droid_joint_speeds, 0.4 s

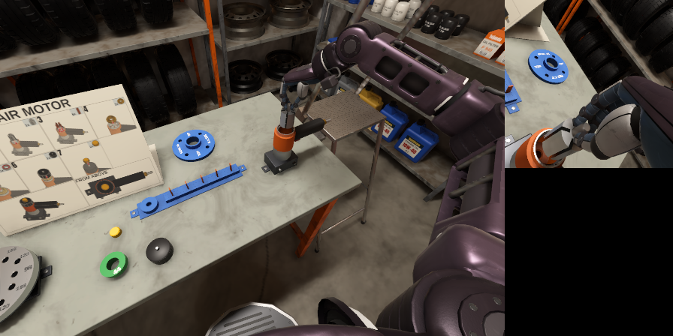R joints 81 62 -71 92 94 -62 -10, 550 -247 235, 3 5 -100, 79 62 5, 2, tips 13 32 104, 22 48 106, 6 44 105, -9 36 47, -18 35 43. Torso joints 717. Base. Camera 123 -24 581, 59 -17 -79, -28 -96 0

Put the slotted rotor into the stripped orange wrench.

[-0.05, 0.01, -0.01, 0.01, -0.02, 0.06, 0.00, 1.00, 0.000, 0.000, 0.000, 0.000, 0.000, 0.000, 0.000, 0.000, 0.000, 0.000, 0.000, 0.000, 0.000, 0.000, 0.000, 0.000, 0.000, 0.000, 0.000]
